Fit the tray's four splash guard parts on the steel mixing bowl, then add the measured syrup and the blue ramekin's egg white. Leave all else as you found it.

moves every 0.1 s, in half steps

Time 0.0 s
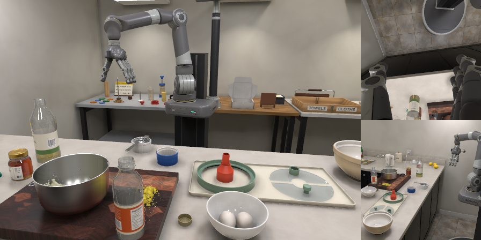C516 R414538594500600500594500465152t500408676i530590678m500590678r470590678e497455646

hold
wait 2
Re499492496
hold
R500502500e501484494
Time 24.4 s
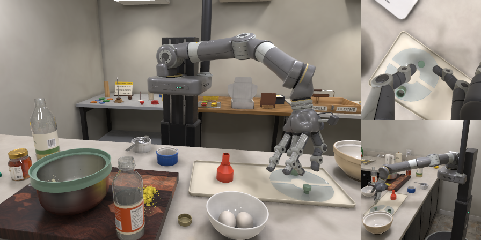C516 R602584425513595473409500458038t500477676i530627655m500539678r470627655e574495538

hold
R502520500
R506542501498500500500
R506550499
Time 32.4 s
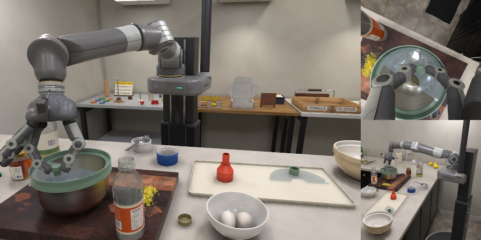C516 R425566391507595470402500479019t500477676i530627655m500520677r470627655e481488488

hold
hold
Rt500490500m500506500
Rt500491499
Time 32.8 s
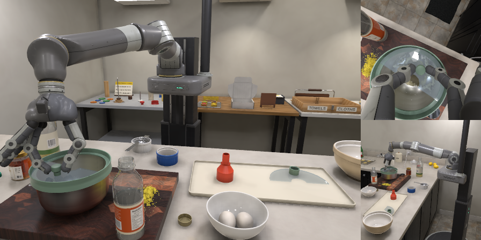C516 R425566391507595470402500479024t500474676i530627655m500522677r470627655e481488488

Rt500492498m500505499
Rt500495499m500508500
Rt500499500m500509501
Rt500502501m500511502
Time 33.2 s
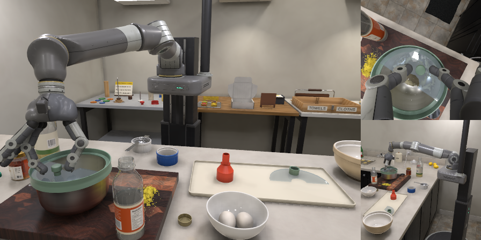C516 R425566391507595470402500479039t500468675i530627655m500531677r470627655e481488488

Rm500511502
Rm500510501
Rm500508500
hold
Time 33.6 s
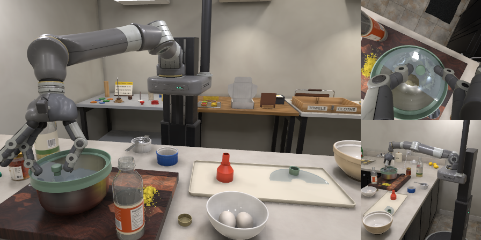C516 R425566391507595470402500479048t500471676i530627655m500541678r470627655e481488488

Rm500503500
hold
hold
R500474500
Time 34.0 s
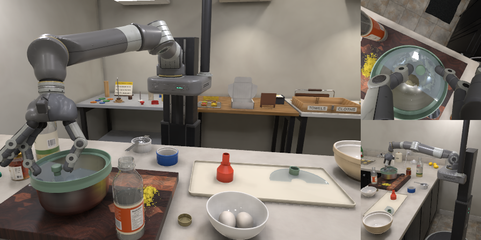C516 R425566391507595470402500479050t500471676i530627655m500544678r470627655e481488488

R507448503500496502500
R536440509501480506500
R571452517502462512500
R594468520503450516500e584454514
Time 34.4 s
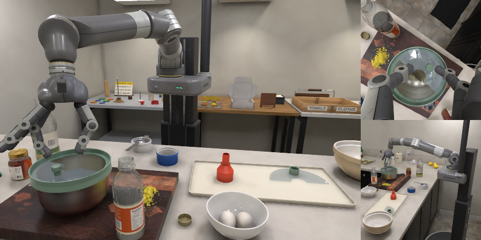C516 R435554393507596472409494460050t500471676i530627655m500544678r470627655e488479490

R605482524503444518500e589458517
R605488526503442518500e584460522
R607488526505442515500
R607490526505442515500
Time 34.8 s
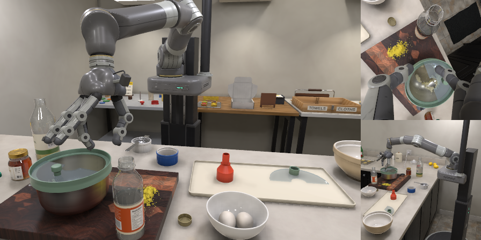C516 R459552399506597476436485425050t500471676i530627655m500544678r470627655e507469496

R607492526505442515500
R607494528507444513500
R605498528507446513500e558476533
R604502530504448511500e558480533
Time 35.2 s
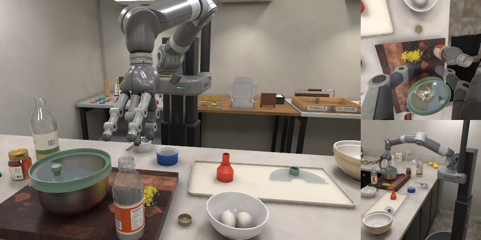C516 R482551405504598481476483405050t500471676i530627655m500544678r470627655e521462503

R604506532504450509500
R602510533506452509500
R600512533506454509500
R601518535504458507500
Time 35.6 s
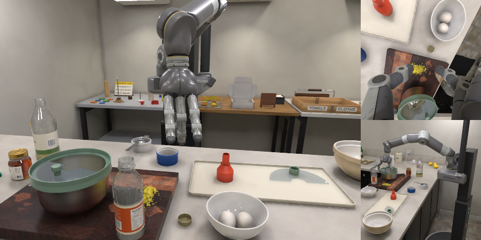C516 R505553413503599485513485402050t500471676i530627655m500544678r470627655e531457512

R601520537504460507500e546492536
R598524540505460507500e545498534
R596526540505462505500e541498531
R596528540503464504500e537498531
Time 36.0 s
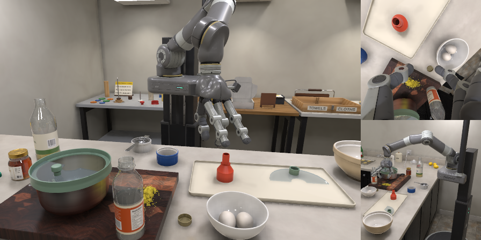C516 R527559422502599489542489410050t500471676i530627655m500544678r470627655e541455520

R596530542503464504500e534502530
R596530542503464505500
R596528540505464503500
R595530538505464503500
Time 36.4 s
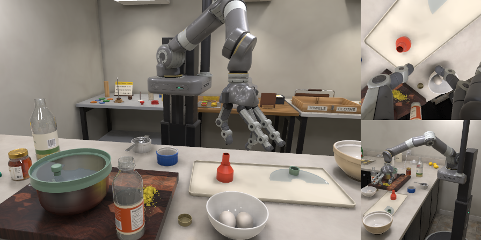C516 R546565430502600492563492423050t500471676i530627655m500544678r470627655e548456526

R595530538503464504500
R598530542503464504500e535516524
R596530542505464503500e535520522
R596530540504466501500e528520517
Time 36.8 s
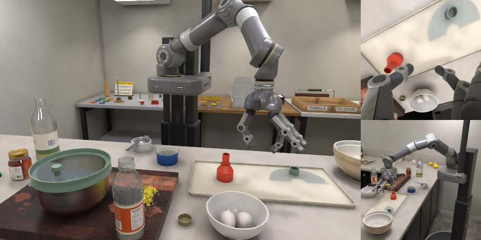C516 R567572439501600495582496444050t500471676i530627655m500544678r470627655e556459531

R593528539504466501500e525522515
R594528541502464502500
R596530542502464502500
R596530542504464501500
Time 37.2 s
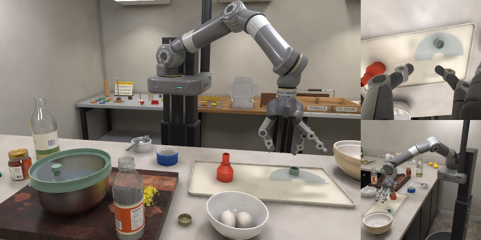C516 R591579450500600498596500471050t500471676i530627655m500544678r470627655e561465534

R591528537504466501500
R573524530504470499500
R553518522502478500500
R527510511e509516506
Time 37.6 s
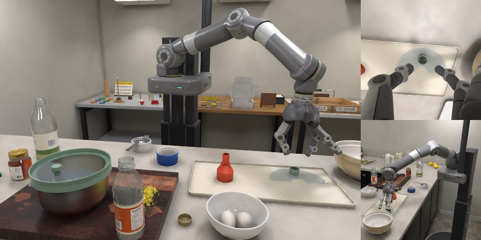C516 R606584456499600500600501491050t500471676i530627655m500544678r470627655e565471535

R507504505500498498500e505504505
Re500498502
hold
hold
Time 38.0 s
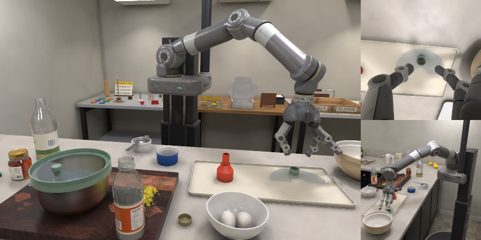C516 R606584456500600500600500491050t500471676i530627655m500544678r470627655e566472536

hold
hold
hold
R495520497
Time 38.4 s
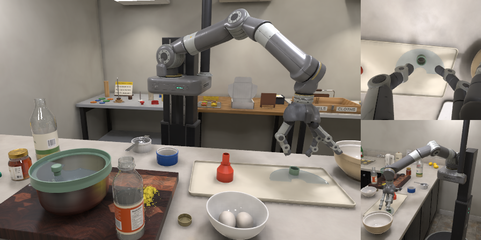C516 R606584456500600500600500491050t500471676i530627655m500544678r470627655e566472536

R493540495
R493548495
R495544495
R500536498
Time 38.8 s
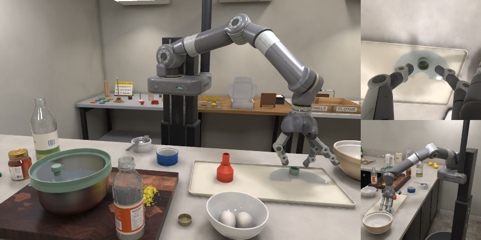C516 R604595455500600500600500491050t500471676i530627655m500544678r470627655e566477533

R506528499
R508524500
R506520501
R502512500
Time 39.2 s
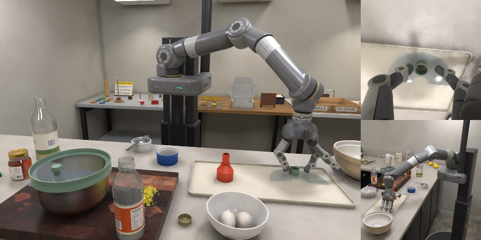C516 R606600455500600500600500491050t500471676i530627655m500544678r470627655e567482531

hold
R500500500
hold
hold
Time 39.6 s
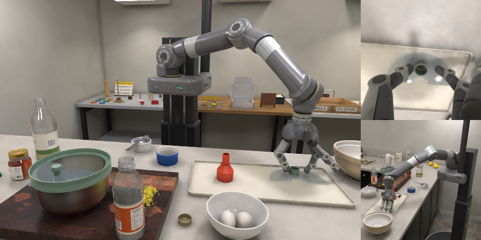C516 R606600454500600500600500491050t500471676i530627655m500544678r470627655e567482531

Rm500492500
Rm500490499
Rm500490499
Rm500491499
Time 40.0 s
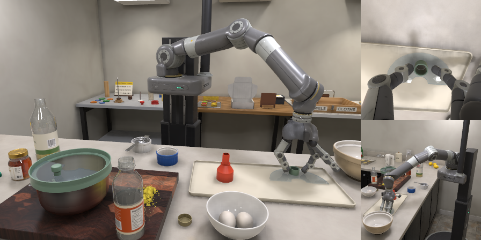C516 R606600454500600500600500491041t500471676i530627655m500534678r470627655e567482531

Rm500492500
Rm500492500
Rm500492499
Rm500491499
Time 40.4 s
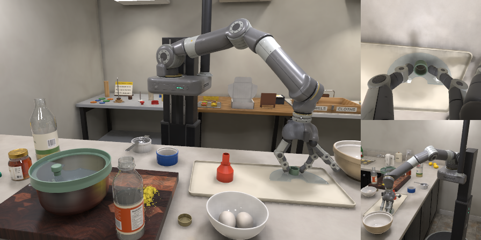C516 R606600454500600500600500491032t500471676i530627655m500526677r470627655e567482531

Rt500501500m500491498
Rm500491498
Rt500503499m500490497
Rt500505499
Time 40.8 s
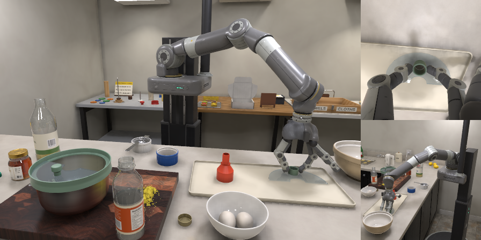C516 R606600454500600500600500491030t500469676i530627655m500522677r470627655e567482531

Rt500506498
R500490500t500508498
R500470500
R492448500e496466511
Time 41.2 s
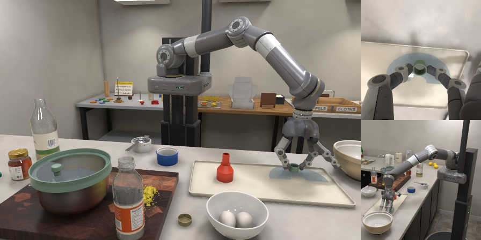C516 R606597454500600500600500491029t500470676i530627655m500523677r470627655e567480532

R475430495e490452510
R451424487e479440506
R425436480502502500500e471442498
R407448475
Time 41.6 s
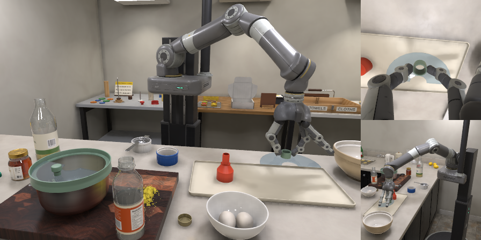C516 R593581451501600500600499490029t500470676i530627655m500523677r470627655e562468533

R403452474
R403454474
R401456475500502502500
R401458475500504502500e464464491
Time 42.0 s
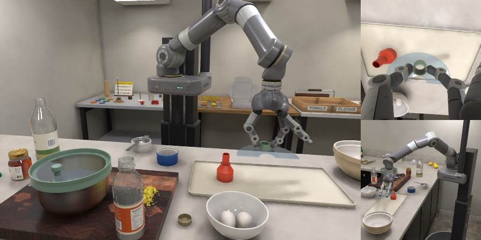C516 R572571445501600500599499489029t500470676i530627655m500523677r470627655e553456530

R399462475e463468489
R398466477500502500500e460470485
R397468475500504500500
R395474476500504502500
